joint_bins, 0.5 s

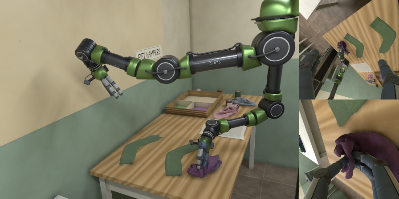R joints -38 -5 89 82 -48 91, 367 188 820, 4 64 -76, -5 -76 -64, 4, tips 0 -8 146, 12 14 147, -12 13 147. L joints 17 75 37 38 -108 150, 717 334 1217, -42 -22 -88, 76 -61 -21, 126, tips 0 75 145, 12 -74 146, -12 -74 146. Torso joints 653. Base. Camera 38 1169 1500, 49 -82 -29, -87 -48 -8

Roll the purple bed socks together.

130 127 125 142 127 115 0 128 127 128 128 128 128 128 129 128 128 128 128 128 128 128 255 128 128 128 128 128 128 128 128 128 128 128 128 128
